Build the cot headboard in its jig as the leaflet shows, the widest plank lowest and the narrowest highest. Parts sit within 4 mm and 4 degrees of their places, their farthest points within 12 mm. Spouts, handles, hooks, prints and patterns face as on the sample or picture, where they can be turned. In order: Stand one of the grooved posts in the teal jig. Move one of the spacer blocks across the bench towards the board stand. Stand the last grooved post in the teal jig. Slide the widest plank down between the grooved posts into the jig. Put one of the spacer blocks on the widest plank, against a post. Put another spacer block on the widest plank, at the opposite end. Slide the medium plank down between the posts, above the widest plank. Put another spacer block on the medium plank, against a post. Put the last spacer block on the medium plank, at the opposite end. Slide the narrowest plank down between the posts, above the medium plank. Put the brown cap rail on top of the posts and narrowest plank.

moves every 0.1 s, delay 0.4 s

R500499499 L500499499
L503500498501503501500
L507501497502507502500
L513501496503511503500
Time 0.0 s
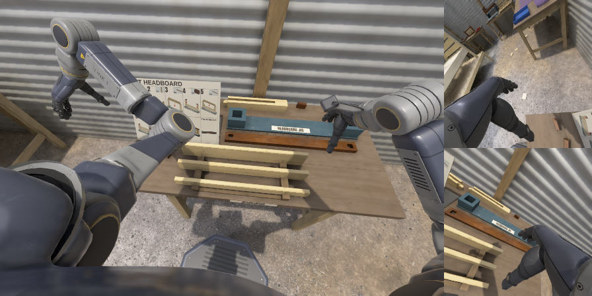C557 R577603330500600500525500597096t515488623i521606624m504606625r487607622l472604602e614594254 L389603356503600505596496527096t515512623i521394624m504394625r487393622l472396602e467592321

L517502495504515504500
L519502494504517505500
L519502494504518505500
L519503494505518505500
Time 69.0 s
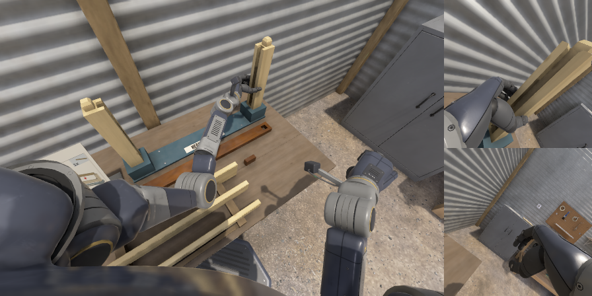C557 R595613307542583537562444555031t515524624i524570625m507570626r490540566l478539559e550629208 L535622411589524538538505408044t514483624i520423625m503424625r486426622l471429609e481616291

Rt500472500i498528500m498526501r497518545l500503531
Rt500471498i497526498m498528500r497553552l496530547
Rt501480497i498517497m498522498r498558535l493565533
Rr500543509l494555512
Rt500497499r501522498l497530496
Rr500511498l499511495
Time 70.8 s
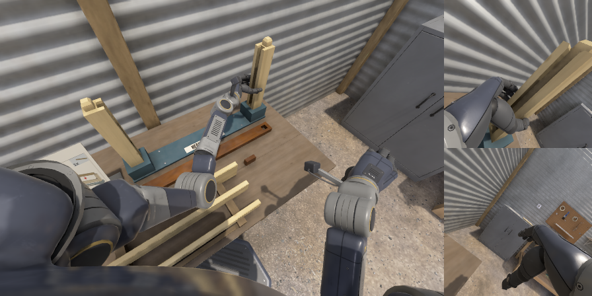C557 R595613307542583537562444555096t515488623i521605624m504606625r488607622l473601604e550629208 L535622411589524538538505408059t515491624i520416626m503417625r486419622l472419609e482617291

L458480479i500503500m500502500r500505500l500503500
L456472486t500499500i500501500m500501500r500501500l500501500
L461468490t500497500i500503500m500503500r500503500l500503500
L474468485t501484497i500511498m500506499
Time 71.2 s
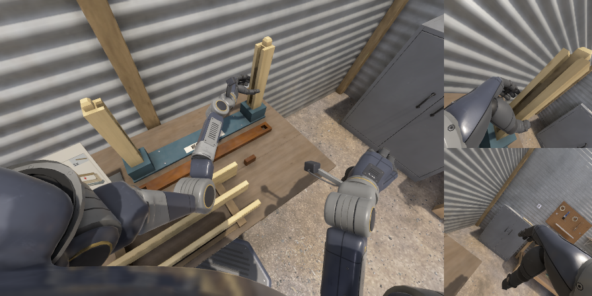C557 R595613307542583537562444555096t515488623i521605624m504606625r488607622l473601604e550629208 L527620406589524538538505408055t515489624i521419626m504418625r487418622l473419609e479621284

L492474478t500499500i500502500m500501500r500502499l500501500
L518489471t501492499i500505499m500503500r500501499l500501500
L535503469t500506502i500497501m500501501
L538508472e503505475
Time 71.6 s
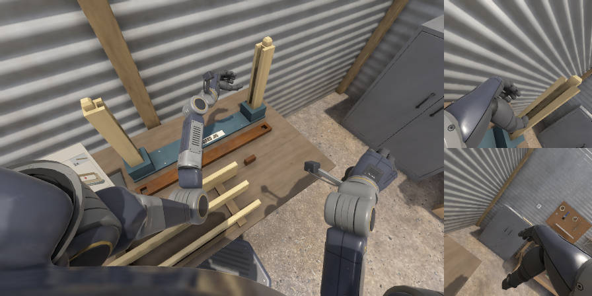C557 R595613307542583537562444555096t515488623i521605624m504606625r488607622l473601604e550630208 L510608400589524538538505408044t515483624i521424626m504423625r487423622l473422609e476624281

L531507477e503503480
L522505483t500502500i500499500e502502486
L513503489
L506501495
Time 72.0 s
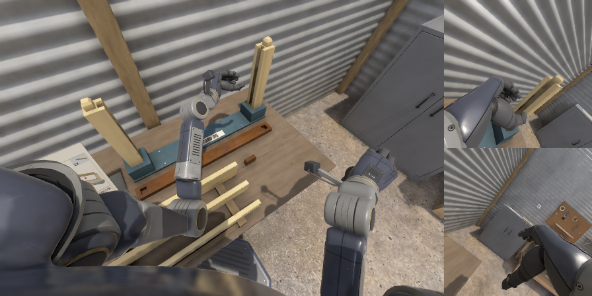C557 R595613307542583537562444555096t515488623i521605624m504606625r488607622l473601604e550630208 L517604390589524538538505408033t516476624i521429625m504426625r487425621l473423609e476626274

L501500498
hold
L500499499
hold
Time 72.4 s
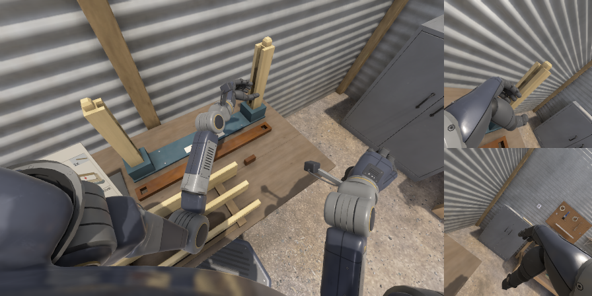C557 R595613307542583537562444555096t515488623i521605624m504606625r488607622l473601604e550630208 L527607382589524538538505408040t515481625i521426626m504426626r487425621l473423609e476628267

B500499503
B500494510
B501487521
B501480532
B502474543
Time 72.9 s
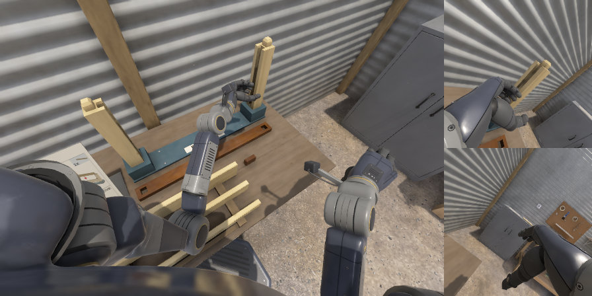C557 R595613307542583537562444555096t515488623i521605624m504606625r488607622l472602604e550630208 L528607382589524538538505408040t515481625i521426626m504426626r487425621l473423609e477628267

B503469552
B504465560
B504461566
B504457571
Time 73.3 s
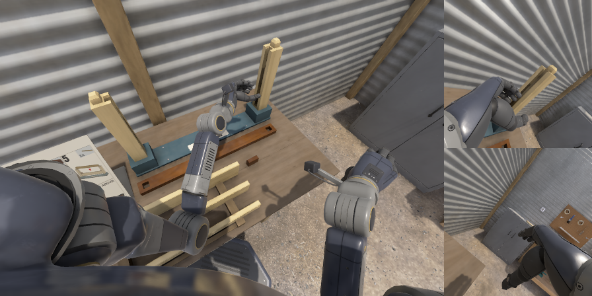C557 R595613307543583537562444555096t515488623i521605624m504606625r488607622l472602604e549630208 L528607382589524538538505408040t515481625i521426626m504426626r487425621l473423609e476628268

B504455575
B505455577
B505455578
B505455576
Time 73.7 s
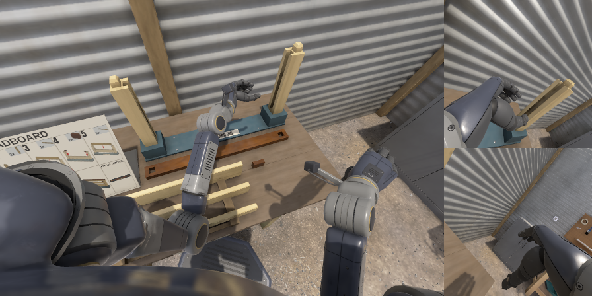C557 R595613307542583537562444555096t515488623i521605624m504606625r488607622l472602603e550630208 L528607382589524538538505408040t515481625i521426626m504426626r487425621l473423609e477628267

B505457573
B505460568
B504464561
B503468553
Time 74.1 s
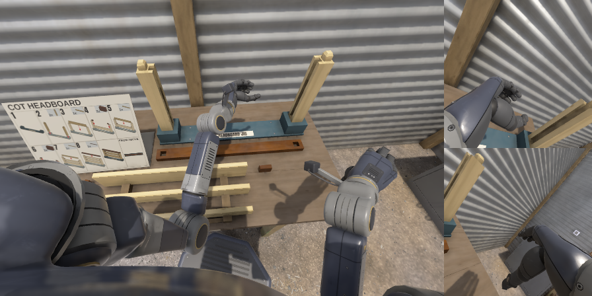C557 R595613307542583537562444555096t515488623i521605624m504606625r488607622l472602603e547630208 L528607382589524538538505408040t515481625i521426626m504426626r487425621l473423609e475628269

B502473545
B501479536
B500486525
B500492513
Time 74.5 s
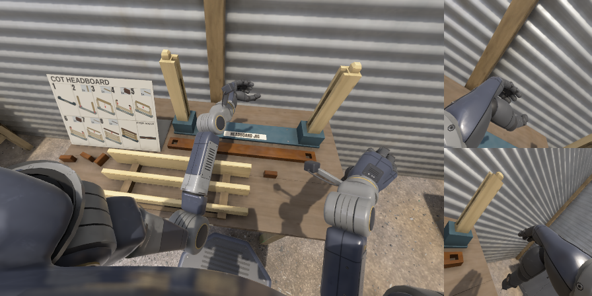C557 R595613307542583537562444555096t515488623i521605624m504606625r488607622l472603603e547630208 L527607382589524538538505408040t515481625i521426626m504426626r487425621l473423609e475628268

hold
hold
hold
hold
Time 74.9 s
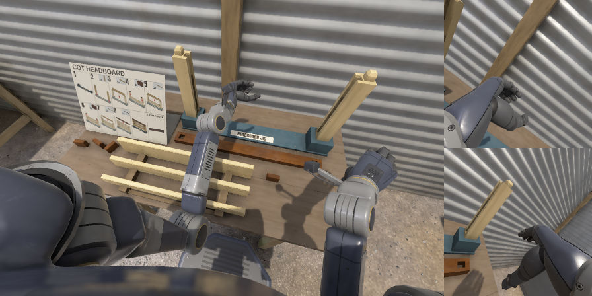C557 R595613307542583537562444555096t515488623i521605624m504606625r488607622l472603603e549630208 L527607382589524538538505408040t515481625i521426626m504426626r487425621l473423609e476628267

hold
hold
hold
hold
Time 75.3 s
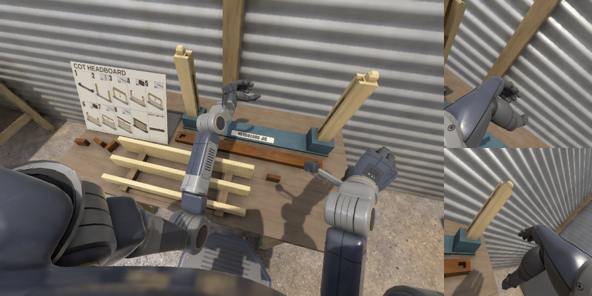C557 R595613307542583537562444555096t515488623i521605624m504606625r488607622l472603603e550630208 L528607382589524538538505408040t515481625i521426626m504426626r487425621l473423609e477628267

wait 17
R487501500500497502500t500510501i500495501m500494500r500495500l500496502 L487504497499504499500
R473502500500494505500t500517501i500488501m500487500r500488500l500490505 L472509495498509497500
R460503500500492507500t500516501i500489500m500487500r500488500l500490505 L458514494498513495500
R453505501500490509500t500513500i500492499m500487500r500488500l500489503 L451517492498516494500
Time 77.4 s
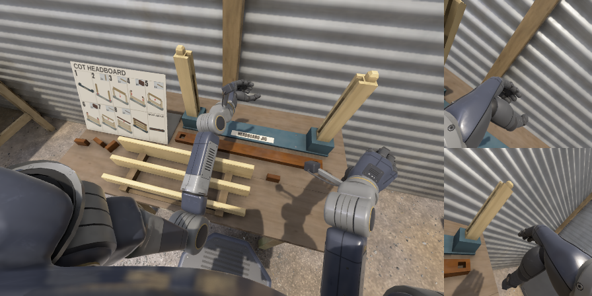C557 R595613307542583537562444555096t515488623i521605624m504606625r488607622l472603603e550630208 L528607382589524538538505408040t515481625i521426626m504426626r487425621l473423609e477628267

R449506501500489510500t500514500i500492499m500488500r500488500l500489502 L448518491498517494500
R449506501500489510500t500513500i500489500m500488500r500488500l500487500 L449516490498517494500
R449506502500489510500t500505500i500488500m500488500r500488500l500496500 L451516486499516496500
R449506503500488511500t500503500i500489500m500495500r500495500l500496500 L453516481500515499500
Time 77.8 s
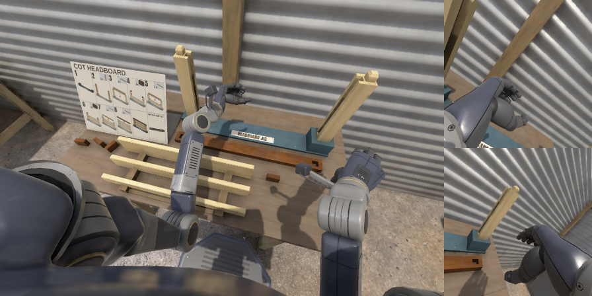C557 R582615307532586541561449561073t515504624i521592626m504593625r488594622l472592608e552628205 L515612380595520524524500403040t515481625i521426626m504426626r487425621l473423609e466630269

R449507504500488511500t500502500i500495500m500495500r500495500l500498500 L459514472502512504500
R450509506500488510500i500497500r500496500l500497500 L464513463504509508500
R451510508500488510500t500502500i500498500m500499500 L470512457506506513500
R451510510500488511500t501512498i500492499m500497499 L474511457507503516500
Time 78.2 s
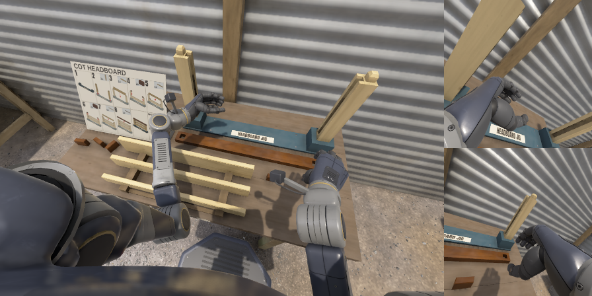C557 R559617309511589544557457571047t515517624i521579625m504578625r488579622l472580609e555628205 L493620373599514500500497400040t515481625i521426626m504426626r487425621l473423609e463629275

R452511513501488511500t500504500i500498500m500499500 L472510463508502517500
R453513516501488511500t500498500i500502500 L466510472509502517500
R455515518500489511500m500501501 L459510483508502517500
R456516520500489510500i500502500 L454509492508502517500
